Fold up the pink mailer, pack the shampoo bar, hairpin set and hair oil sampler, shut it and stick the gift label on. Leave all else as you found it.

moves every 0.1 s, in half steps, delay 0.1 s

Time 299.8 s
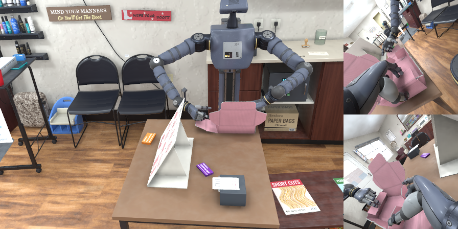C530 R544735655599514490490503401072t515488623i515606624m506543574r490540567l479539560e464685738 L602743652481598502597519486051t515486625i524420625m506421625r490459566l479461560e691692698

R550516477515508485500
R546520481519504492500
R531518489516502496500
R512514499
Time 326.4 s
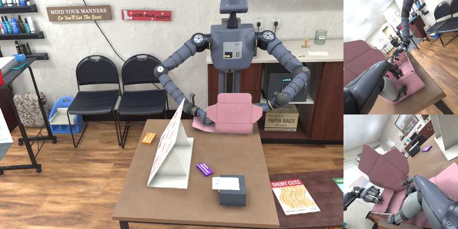C530 R554743659599507486486500401066t518491623i516601625m506544574r490540566l479539560e468697739 L602746651463593506592537484012t517462620i522435623m506435622r490460563l479461557e689700701

Ri496495501 L500516500t501481493i499515496m499514496l501500498
Ri496494501 L500514500t500490497i500510498m499510498r500500497l500500498
L502516500t499496500i500504500m500504500l500500498e498500500
Ri498499500 L502522500t498502502i500500501m500501501r500499497l500500498
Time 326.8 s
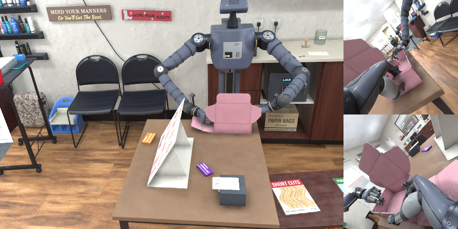C530 R554743660599507486486500401063t518491623i514594626m506544574r490540566l479539560e468697739 L602748651462592506591538484005t516459620i523439623m506439622r490460560l479460555e688700701

Rt499499501i498501500 L500524500499500490500t497506503i500499501m500499501r500499497l500499498
Rt498498500i499502499 L494522501498500476500t498509503i501498501m500499501l500499498
L496520500497500474500t499504502i501501500m500502500r500499498l500499498
Rt498500500i499503499 L498522500t501510502i501495501m501495502r500502507l501502505
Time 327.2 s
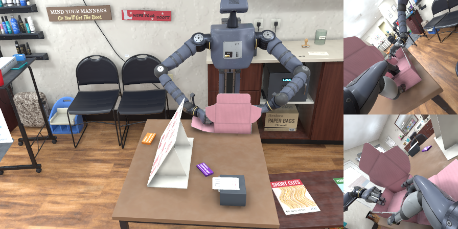C530 R555743660599507486486501401065t516489623i514594626m506544574r490540566l479539560e468697739 L602749650473596502595527484014t514466623i524437625m506437624r490459556l478459552e688697699

Rt498501500i499504499 L500522500503502494500t501509502i500495501m501493502r500501508l501502507
Ri499504499 Lt501507501i500494501m500492502r500500509
Rt499503500 Li500498500m500497500r500499508
Lm500500499r500499507
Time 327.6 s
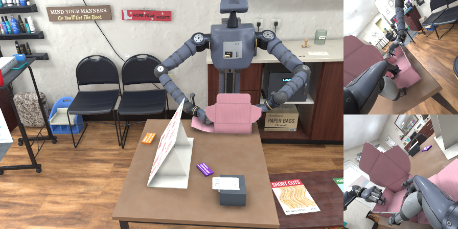C530 R555743660599507486486501401065t515489623i515596626m506544574r490540566l479539560e468697739 L602749650474597501595526483028t515474625i524431626m506430626r491461563l479461559e688697699

R498504496500500500500t500503500i499503499 L498502496500500500500t500501500r499499508l500500501
Rt500503501i499503499 Lm500501500r499498507
Lr499497505
Rt501501501i500502500 Lr500499502
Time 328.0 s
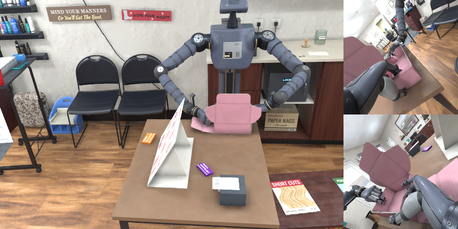C530 R555743660599507486486500401064t515492623i515597625m506544574r490540566l479539560e468697739 L602748650474596501595526483029t515475625i524430626m507431626r490460570l479461560e689697700

Rt501501500i500501500 L502506500r500499502
Rt501500500 Li499502500m500502500r500499500
Ri499499500 Lr500500499
L500508500504500498500i499503499
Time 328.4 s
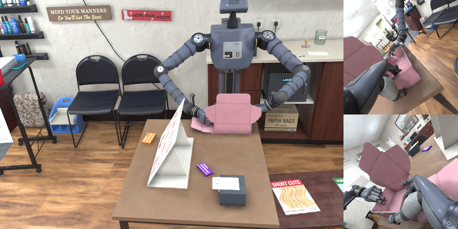C530 R554743660599507486486500401064t516491623i516598626m506544574r490540566l479539560e468697739 L602748650474597501595526483029t515475625i524431626m507431626r490459569l479461560e689697700

R498502498504500500500 L500516504506502495500m499502499r500500499
R498502496i499499500 L503522506507502493500
L503522506508502495500r500500499
hold
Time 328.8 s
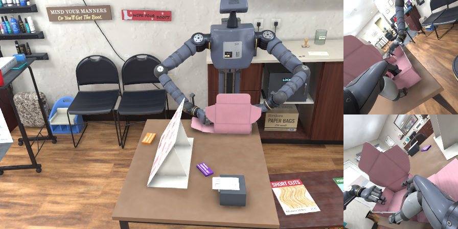C530 R554743660599508486486501401063t516491623i516596626m506544574r490540566l479539560e468697739 L601749650476597503595525483027t515475625i523432625m506433625r490459566l479461560e687697699

hold
Lm501500500r500501501
Li501501500
Ri498500500 Lm501499500r500502501
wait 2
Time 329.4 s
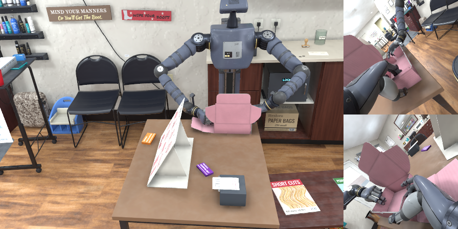C530 R554743660599508486486501401063t516491623i516596626m506544574r490540566l479539560e468697739 L601749650475597503595525483028t515475625i524432625m507432625r490459566l479461560e687697698

hold
Li499500500
Ri498501499
hold
